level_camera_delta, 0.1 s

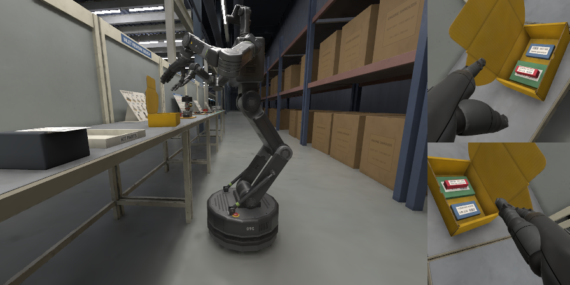R -219 -111 1537, 0 100 0, -79 0 -62, 28, tips 59 102 75, 26 138 103, 4 151 104, -18 144 99, -39 120 89. L -188 -121 1102, 0 100 0, 85 0 -52, 93, tips 14 -42 123, 27 -146 94, 4 -153 102, -17 -144 98, -39 -124 85. Base. Camera 938, 0 18 98, 100 2 0

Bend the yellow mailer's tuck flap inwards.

R500507503500495500501t497502500i501504495m500502497r500501498l499502496 L494499513501498505501t498501500i500501501m500500500r500500500l500499499 B500500500
